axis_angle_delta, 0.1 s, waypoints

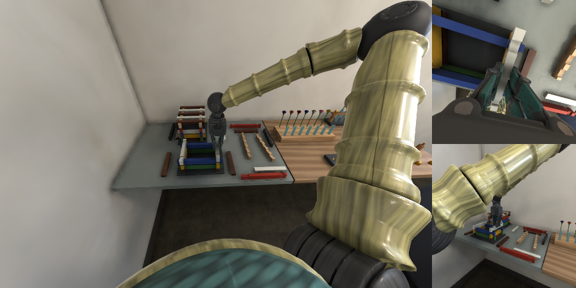R 626 -291 127, 1 0 -100, -40 -92 0, 16. Base. Head -26 41. Camera 126 -38 622, 68 -33 -66, -44 -90 0

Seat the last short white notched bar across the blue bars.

position: 0.1 0.0 -1.0; rotation: -0.02 0.76 0.64 0.6; gripper: 0.9
base: 0.0 0.0 0.0
head: 0.3 -0.1
